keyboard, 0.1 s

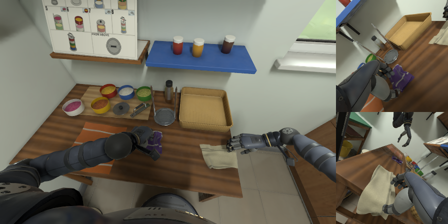R 349 652 255, -27 96 2, -96 -27 9, 64, tips 15 7 125, 21 87 126, 4 87 125, -12 86 122, -27 88 109. L -90 544 246, 0 100 0, -33 0 -94, 42, tips 15 -18 125, 21 -75 126, 4 -76 126, -13 -76 122, -27 -78 110. Base. Head 8 52. Camera 697, 0 79 62, 100 0 0

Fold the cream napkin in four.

R> a2 r3 l2 x5 index 0 2 0 middle 0 2 0 ring 0 -2 0 little 0 -2 0 L> x1
